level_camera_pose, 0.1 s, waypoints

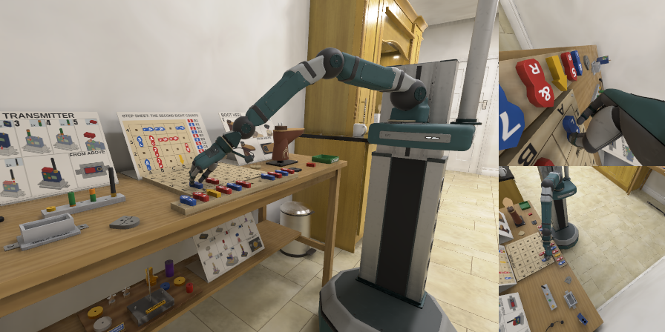R -175 226 815, -44 82 36, -66 -3 -75, 10, tips 15 29 124, 16 63 125, 7 45 63. Base. Camera 250, 0 21 98, 100 -1 0
R456556454456582536434497425010t500500500i500500500m500500500 B500500500

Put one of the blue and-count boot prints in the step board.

R459552454456582536434497425011t500498500i500502500m500499503
